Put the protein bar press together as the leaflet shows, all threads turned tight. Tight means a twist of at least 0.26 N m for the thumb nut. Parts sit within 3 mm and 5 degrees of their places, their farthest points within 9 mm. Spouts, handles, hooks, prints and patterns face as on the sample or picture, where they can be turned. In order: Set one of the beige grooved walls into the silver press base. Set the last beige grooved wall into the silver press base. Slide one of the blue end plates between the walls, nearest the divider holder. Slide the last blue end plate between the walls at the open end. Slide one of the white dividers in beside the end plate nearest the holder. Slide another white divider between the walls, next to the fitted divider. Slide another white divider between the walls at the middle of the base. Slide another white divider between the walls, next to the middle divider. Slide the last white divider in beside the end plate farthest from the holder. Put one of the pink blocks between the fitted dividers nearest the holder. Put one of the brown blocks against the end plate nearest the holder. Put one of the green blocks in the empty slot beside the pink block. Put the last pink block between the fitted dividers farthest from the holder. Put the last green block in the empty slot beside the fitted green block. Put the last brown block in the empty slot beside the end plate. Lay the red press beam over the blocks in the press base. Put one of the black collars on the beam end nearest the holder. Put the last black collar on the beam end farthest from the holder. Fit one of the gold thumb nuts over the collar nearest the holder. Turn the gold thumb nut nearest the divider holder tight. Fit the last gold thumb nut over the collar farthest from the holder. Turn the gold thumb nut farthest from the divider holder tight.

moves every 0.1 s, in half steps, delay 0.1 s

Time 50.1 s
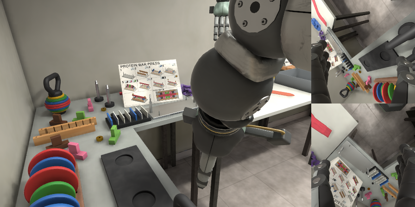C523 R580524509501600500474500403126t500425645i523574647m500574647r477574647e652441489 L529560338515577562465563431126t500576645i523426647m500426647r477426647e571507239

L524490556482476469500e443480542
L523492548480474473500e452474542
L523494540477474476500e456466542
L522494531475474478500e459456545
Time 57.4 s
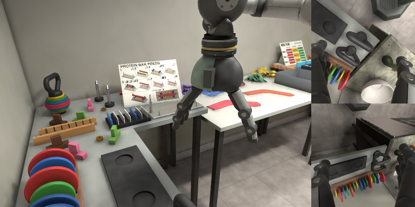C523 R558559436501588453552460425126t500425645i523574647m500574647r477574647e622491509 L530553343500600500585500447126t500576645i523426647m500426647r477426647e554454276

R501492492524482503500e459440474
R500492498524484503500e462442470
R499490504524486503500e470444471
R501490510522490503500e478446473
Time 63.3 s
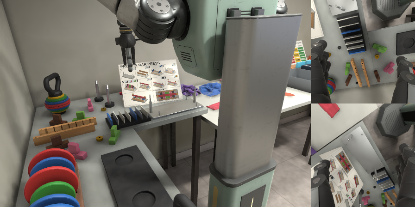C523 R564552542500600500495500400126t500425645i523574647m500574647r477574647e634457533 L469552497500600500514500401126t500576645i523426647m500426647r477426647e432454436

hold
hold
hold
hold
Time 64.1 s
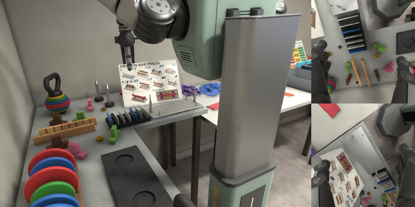C523 R564555544500600500494500400126t500425645i523574647m500574647r477574647e635459533 L468550498501600500514500401126t500575645i523427647m500427647r477427647e432454436

R548556531500504500500 L422514497502496500500t500490500i500510500m500510500r500510500
R547556527502504500500 L410538495502494500500t500490500i500510500m500510500r500510500
R532546519 L408554493502492500500t500491500i500511500m500511500r500511500
R515530508 L410562491502492502500t500493500i500511500m500511500r500511500e468554483
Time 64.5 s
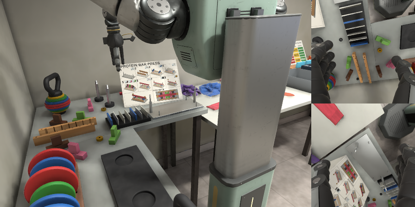C523 R574567551500600500491499400126t500425645i523574647m500574647r477574647e641467535 L452553498501600501517501401109t500565645i523438647m500438647r477438647e427459429

R504512501 L414564492504492503500t500494500i500511500m500511500r500511500e468562483
L416564492504492503500t500494500i500511500m500511500r500511500e472562486
L417564490502490502500t500493500i500511500m500511500r500511500e477556489
L421564491502490502500t500492499i500511500m500511500r500511500e481556491
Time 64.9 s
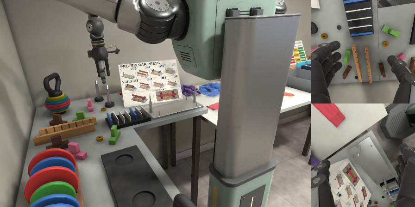C523 R576571553500600500491500400126t500425645i523574647m500574647r477574647e642469536 L433567496500600503523502403088t500557646i523451647m500451647r477451647e420472424

L423564491504492503500t500491499i500512500m500512500r500512500e485552494
L421564491504492503500t500490500i500512500m500512500r500512500e487552494
R502500498 L421566491504492503500t500490500i500512500m500512500r500512500e488556498
L421566491502492502500t500490500i500510500m500510500r500510500e491554505
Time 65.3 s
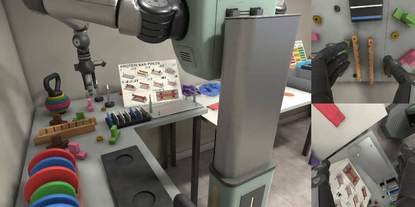C523 R576571552500600500491500400126t500425645i523574647m500574647r477574647e642469536 L415582494499600504529504405065t500548645i523465647m500465647r477465647e417483422

L421566491502490502500t500490500i500505500m500505500r500505500e495548509
L419566490504490503500t500490500i500504500m500504500r500504500e498546516
L421566491504492503500t500489500
L424566491504492503500t500495500
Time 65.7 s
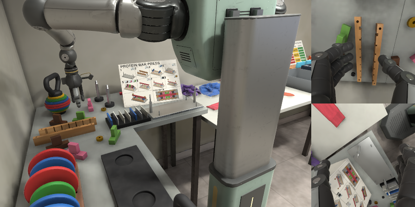C523 R576571552500600500491500400126t500425645i523574647m500574647r477574647e643469536 L397597492498600505536505407046t500537645i523474647m500474647r477474647e415494423

L430562492504492503500t500492498i500505499m500505499r500505499
L442554494502494502500t500498500i500500499m500500499r500500499e505544533
L464542495t500496500i500499500m500499500r500499500
L488528496502498500500t500495499i500501500m500501500r500501500
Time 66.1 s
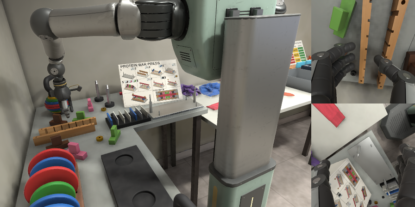C523 R576571552500600500491500400126t500425645i523574647m500574647r477574647e642469536 L381611490497600506541506409034t500530645i523477646m500477646r477477646e416502428

L500512500t500487497i500506499m500506499r500506499
Lt500498500i500499500m500499500r500499500
hold
hold
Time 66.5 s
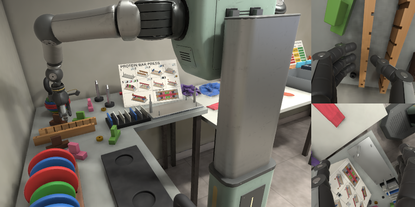C523 R576571552500600500491500400126t500425645i523574647m500574647r477574647e642469536 L379615490497600506542507409025t500522643i523479646m500479646r477479646e416505430

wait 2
L502498498
hold
L504496499
R504498501
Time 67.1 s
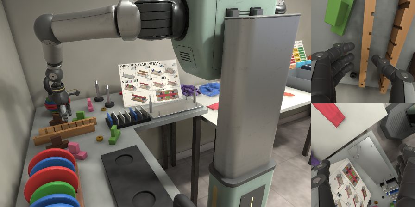C523 R576571552500600500491500400126t500425645i523574647m500574647r477574647e642469536 L379615490497600507542507409032t500526645i523475646m500475646r477475646e416505430

hold
hold
hold
L504506499
L506518499500500502500
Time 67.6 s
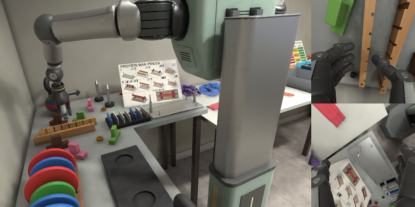C523 R576571553500600500491500400126t500425645i523574647m500574647r477574647e643469536 L380615490497600507542507409032t500526645i523475646m500475646r477475646e416505430

L506530499
L507538497
L507536497
L504530499
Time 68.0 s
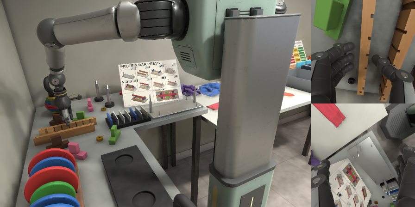C523 R576571553500600500491500400126t500425645i523574647m500574647r477574647e643469536 L381623490497600506542507409032t500526645i523475646m500475646r477475646e417509431

L502522498500500502500
L503518496
hold
L502500498
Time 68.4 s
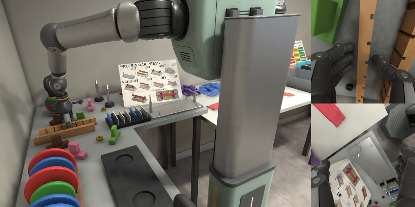C523 R576571553500600500491500400126t500425645i523574647m500574647r477574647e643469536 L381628490496600506541507409032t500526645i523475646m500475646r477475646e418512433

hold
Lt500497500i500503500m500503500r500503500
L502498498t500496500i500504500m500504500r500504500
Lt500496500i500504500m500504500r500504500
Lt500496500i500504500m500504500r500504500
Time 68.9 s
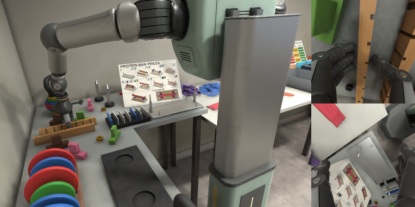C523 R576571553500600500491500400126t500425645i523574647m500574647r477574647e643469536 L381628490496600506541507409027t500523645i523478646m500478646r477478646e418512433

Lt500496500i500504500m500504500r500504500
Lt500496500i500504500m500504500r500504500
Lt500496500i500504500m500504500r500504500
Lt500496500i500504500m500504500r500504500
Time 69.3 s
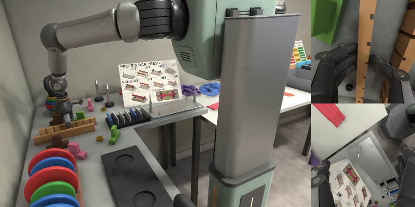C523 R576571553500600500491500400126t500425645i523574647m500574647r477574647e643469536 L381628490496600506541507409019t500519645i523482646m500482646r477482646e418512433

Lt500496500i500504500m500504500r500504500
Lt500495498i500502499m500502499r500502499
L502498498t500483493i500508497m500508497r500508497
Lt500472485i500514494m500514494r500514494
Lt500470482i500516493m500516493r500516493
Lt500470483i500517493m500518493r500518493
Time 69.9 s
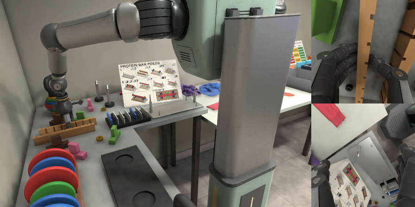C523 R576571553500600500491500400126t500425645i523574647m500574647r477574647e643469536 L381628490496600506541507409013t500516644i523485646m500485646r477485646e418512433

Lt500471484
Lt500472484
hold
L502490498
L502478498
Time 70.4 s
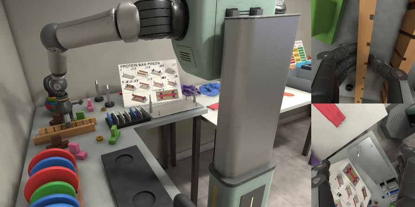C523 R576571553500600500491500400126t500425645i523574647m500574647r477574647e643469536 L381628490496600506541507409012t500515644i523485646m500485646r477485646e418512433

L510456503
L521432507
L542422520e493460491
L564428533e497462504
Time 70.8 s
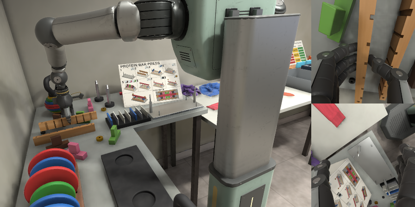C523 R576571553500600500491500400126t500425645i523574647m500574647r477574647e643469535 L383617492496600506542508409012t500515644i523485646m500485646r477485646e416508430

L585442545e502470516
L592458550
L595470554500502498500
L596476552
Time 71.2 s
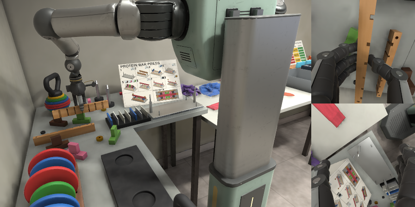C523 R576571553500600500491500400126t500425645i523574647m500574647r477574647e643469536 L401607502495600506541508409012t500515644i523485646m500485646r477485646e416501431

L598480552
Re496498501 L596482552e521492562
L597484554498502498500
L595484558
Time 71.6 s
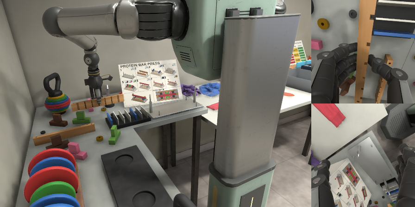C523 R576571553500600500491500400126t500425645i523574647m500574647r477574647e643469535 L421603514496600506541507409012t500515644i523485646m500485646r477485646e419500440

L595490556500502500500
L594496550
L598500547500502500500e538504570
L599502543e545506569
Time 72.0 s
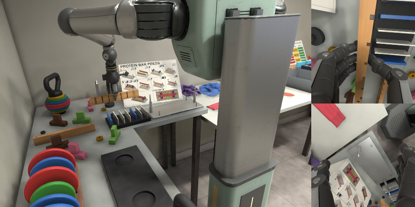C523 R576571553500600500491500400126t500425645i523574647m500574647r477574647e642469535 L441602527496600506539507408012t500515644i523485646m500485646r477485646e425500455

L601504541e549508568
L601508539e553512566
L601508539502500498500e555512565
Re495504505 L602508537
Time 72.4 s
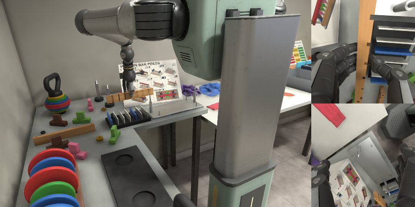C523 R576571553500600500491500400126t500425645i523574647m500574647r477574647e643469535 L463604536496600506539507408012t500515644i523485646m500485646r477485646e435502469

L602508535
L600510533500498500500
L600508535
R499498496 L602510535500498500500
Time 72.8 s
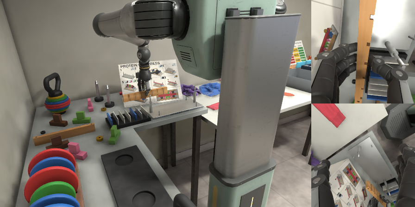C523 R576571553500600500491500400126t500425645i523574647m500574647r477574647e643470536 L485606545497600506540507409012t500515644i523485646m500485646r477485646e449505481

L604512535e594514550
L600510533
L596512532502498498500
L587514529t500472485i500517493m500518492r500519492
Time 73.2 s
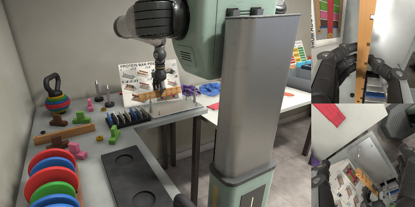C523 R576571553500600500491500400126t500425645i523574647m500574647r477574647e643470536 L508609553497600506541507409012t500515644i523485646m500485646r477485646e468509492

L566514522
L535518509
L510516501
hold
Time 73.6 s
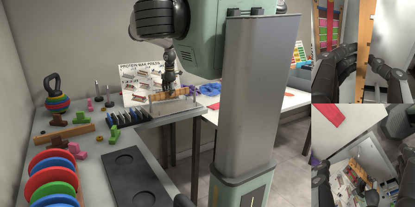C523 R577571553499600500491500400126t500425645i523574647m500574647r477574647e643470536 L520613558497600507541507409012t500515644i523485646m500485646r477485646e483513496

L497500495
hold
hold
hold
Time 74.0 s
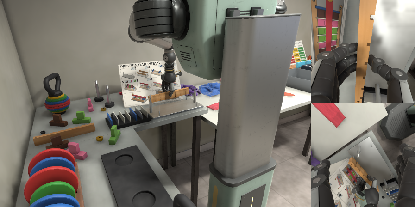C523 R576571553500600500491500400126t500425645i523574647m500574647r477574647e643470536 L520614558497600507541507409012t500515644i523485646m500485646r477485646e483514496

hold
hold
L495496495
hold
L497498495
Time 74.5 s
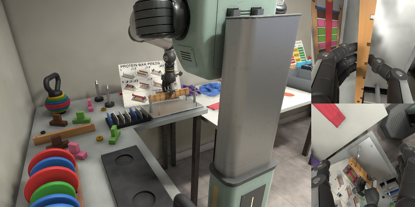C523 R576571553500600500491500400126t500425645i523574647m500574647r477574647e643470536 L520614558497600507541507409012t500515644i523485646m500485646r477485646e483514496

L499498496
hold
L499496496500500502500
L499500496
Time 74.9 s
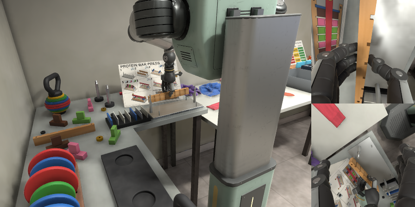C523 R576571553500600500491500400126t500425645i523574647m500574647r477574647e643470536 L519614558497600507541507409012t500515644i523485646m500485646r477485646e483514496

L499502494502498502500
L499504492503498505500
L499504494503498505500
L501504494
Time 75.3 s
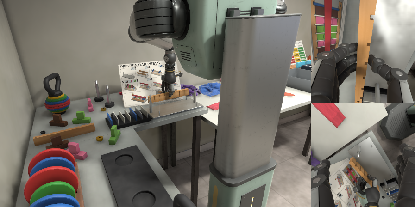C523 R576571553500600500491500400126t500425645i523574647m500574647r477574647e643470536 L519615557494600508542510410012t500515644i523485646m500485646r477485646e483514496

L501506496
L499508496
L499508496
L498508498
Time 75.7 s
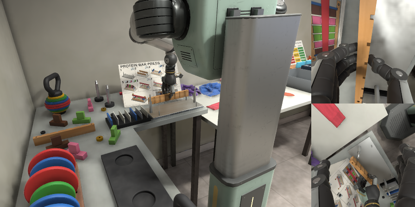C523 R576571553500600500491500400126t500425645i523574647m500574647r477574647e643470536 L519617557494599508542510410012t500515644i523485646m500485646r477485646e484516496

L499508496
L501504496
hold
hold
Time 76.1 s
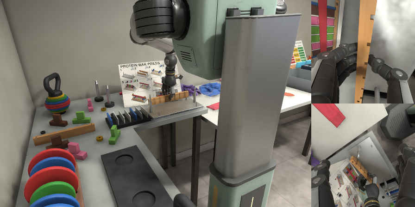C523 R576571553500600500491500400126t500425645i523574647m500574647r477574647e643470536 L519619557494599508542510410012t500515644i523485646m500485646r477485646e485517496

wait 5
L500508498
L498520498
L499524496
L499520496
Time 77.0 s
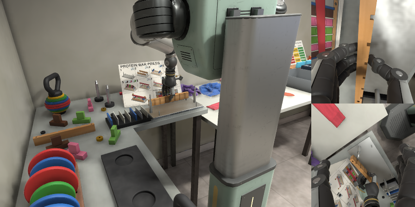C523 R576571553500600500491500400126t500425645i523574647m500574647r477574647e643470536 L519621557494599508542510410012t500515644i523485646m500485646r477485646e486518496

L499512496
Lt500479490i500513495m500514494r500515494
Lt500493497i500504498m500505498r500505498
Lt500501500i500499500m500499500r500499500
hold
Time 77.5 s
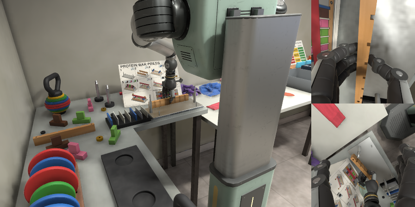C523 R576571553500600500491500400126t500425645i523574647m500574647r477574647e643470536 L519624557494599508542510410014t500517644i523484646m500484646r477484647e487520496

Li500499500m500499500r500499500
Lt500500499i500499500
Lt500502500i500497500m500497500r500497500
Lt500507500i500494500m500494500r500493500
Lt500509501m500494500r500494500
Lt500506501i500496500
hold
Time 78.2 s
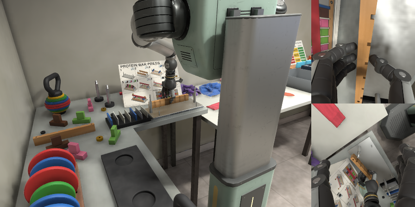C523 R576571553500600500491500400126t500425645i523574647m500574647r477574647e643470536 L519624557494599508542510410026t500522644i523479646m500478646r477478647e487520496

hold
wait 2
R499498496500496500500 L499486496
R501498496500490500500 L497472495500502500500t500501500i500499500m500499500r500499500
R500498498500482498500 L487460492500512500500
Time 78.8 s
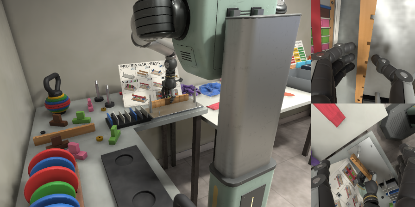C523 R576571553499600500493500400126t500425645i523574647m500574647r477574647e643470536 L519622557494599508542510410031t500525645i523477646m500477646r477476647e486520496

R500498498500474498500 L478456485500522500500i500499500
R500498498500470500500 L470454482500530500500
R504498499502466500500 L466458481500536500500
R512498502502466500500e512510498 L464462481500538500500
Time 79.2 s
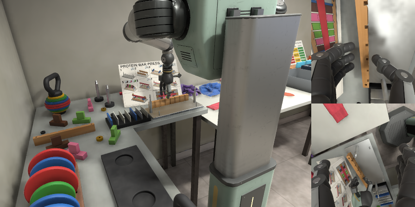C523 R577571553500600500513500401126t500425645i523574647m500574647r477574647e642469536 L514614555495599509525510404032t500526645i523476646m500476647r477476647e477513495

R520498505500466500500e518520499 L462466480500538500500
R523498507500468500500e519518497 L461470478500536500500
R523498507500472500500 L457474476500536500500
R518498505500480500500 L451478475498536500500
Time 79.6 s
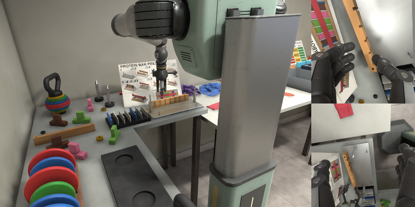C523 R581571555500600500537500407126t500425645i523574647m500574647r477574647e647472535 L506607551498599511497511401032t500526645i523476646m500476647r477476647e466507491

R508498501500488498500 L449480472498536500500
R502498498502494498500 L447482472500536500500
L446486470500536500500
R501498496500500500500 L446486470500536500500
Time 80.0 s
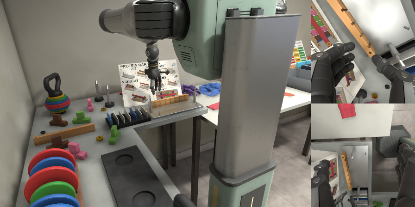C523 R583571556500600500545500411126t500425645i523574647m500574647r477574647e648473534 L495603546501599510470510405032t500526645i523476646m500476647r477475647e454502485

L444488470500536500500
L442490469500538500500
L440492467498538500500
L440494465498536500500e464482467
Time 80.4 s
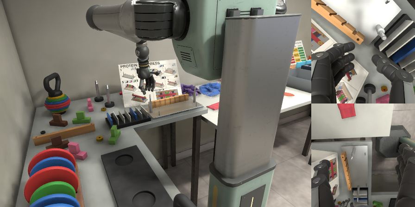C523 R583571556500600500545500411126t500425645i523574647m500574647r477574647e649473534 L483601539503600509445509417032t500526645i523476646m500476647r477475647e444498478

L440496465500536500500e468482467
L441498463500536500500e465488463
L441498461500536500500e469486463
L441500461500536500500
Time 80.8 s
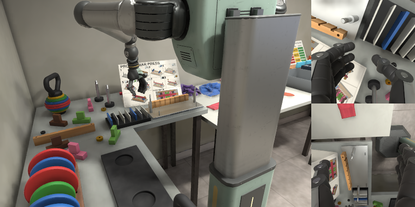C523 R583571556500600500545500411126t500425645i523574647m500574647r477574647e649473534 L470600532506600507425509435032t500526645i523476646m500476647r477475647e436494469

L439500461500538500500
L439502461500536502500
L441504459500536502500
L443504459500536500500
